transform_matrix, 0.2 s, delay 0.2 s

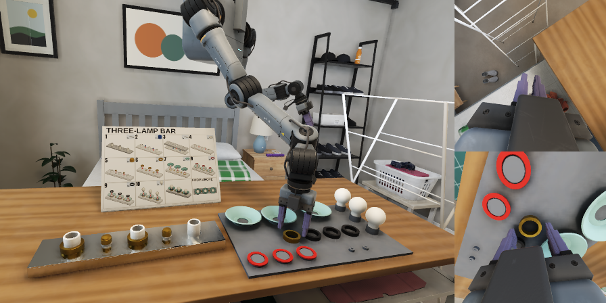R 495 -419 47, 0 0 -100, -99 10 0, 62. L 438 301 271, 48 13 -87, -4 -98 -17, 14. Base. Camera 558 -1138 446, -37 90 -26, 92 40 8
right matrix: -0.104 -0.995 0.003 0.495 -0.995 0.104 0.003 -0.419 -0.003 -0.003 -1.000 0.047; gripper: 0.062
left matrix: 0.879 -0.043 0.475 0.438 -0.118 -0.985 0.127 0.301 0.463 -0.168 -0.871 0.271; gripper: 0.014
base: 0.000 0.000 0.000

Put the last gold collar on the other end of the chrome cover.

right matrix: -0.096 -0.995 0.002 0.496 -0.995 0.096 0.003 -0.418 -0.003 -0.002 -1.000 0.024
left matrix: 0.879 -0.043 0.475 0.438 -0.118 -0.985 0.127 0.301 0.462 -0.168 -0.871 0.271
